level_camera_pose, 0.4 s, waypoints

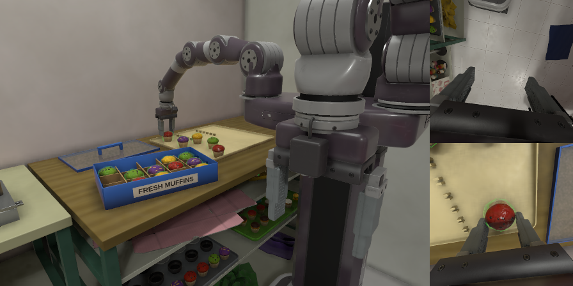R -244 308 1255, -7 100 7, -70 -1 -71, 52. L 118 185 277, 0 100 0, 72 0 -70, 94. Base. Camera 358, 0 28 96, 100 2 0
R439577564493600507430499429052 L530546319500600500572500430094 B500500500

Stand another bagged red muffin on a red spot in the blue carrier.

R439567564493600507430500429049
